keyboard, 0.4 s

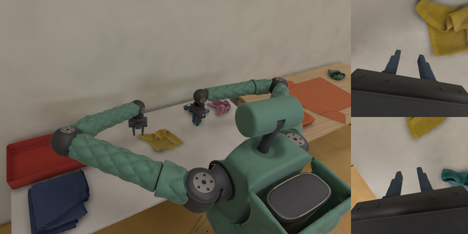R 218 988 1127, 0 100 0, -48 0 87, 35. L -147 1045 1051, 1 100 0, 99 -1 12, 41. Base. Camera 1990, 6 65 76, 100 -9 0

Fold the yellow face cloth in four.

L> a19 f31 w53 q13 z6
